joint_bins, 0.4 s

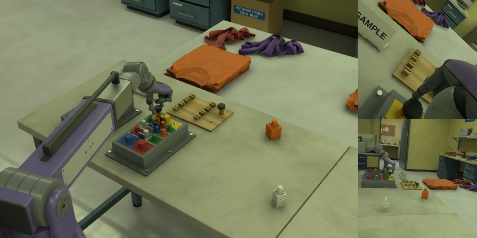R joints -39 91 107 -13 -56 21, 605 426 100, 0 0 -100, 93 37 0, 15, tips 12 24 122, 18 72 124, 6 35 80, -8 30 75, -17 31 65. Torso joints 652. Base. Camera -58 -935 1115, 39 72 -58, 87 -50 -3

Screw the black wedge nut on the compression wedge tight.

128 128 128 128 128 128 1 124 138 128 132 118 126 128 128 128 128 128 128 128 128 128 128 128 128 128
